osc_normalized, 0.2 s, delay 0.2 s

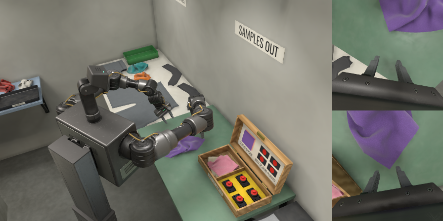R 651 -165 73, 17 0 -99, 53 84 9, 46. L 633 73 102, 26 -21 -94, -90 30 -31, 46. Base. Camera -523 -954 1376, 59 53 -61, 61 -79 -9

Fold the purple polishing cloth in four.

[0.007, -0.002, -0.023, -0.001, 0.010, -0.007, 0.17, 0.000, 0.000, 0.000, 0.000, 0.000, 0.000, 0.16, 0.000, 0.000, 0.000]
